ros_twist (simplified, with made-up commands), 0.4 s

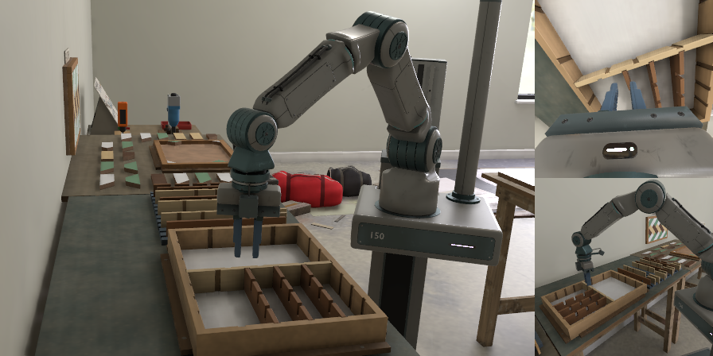R 570 -294 93, 1 0 -100, -23 97 0, 21. Base. Camera 1538 -55 502, -94 -20 -26, -22 97 5

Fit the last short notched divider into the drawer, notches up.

twist: {linear: {x: -0.205, y: -0.124, z: -0.001}, angular: {x: 0.00, y: 0.01, z: -0.49}}
gripper: {position: 0.021}
cmd_vel: {linear: {x: 0.000, y: 0.000}, angular: {z: 0.000}}
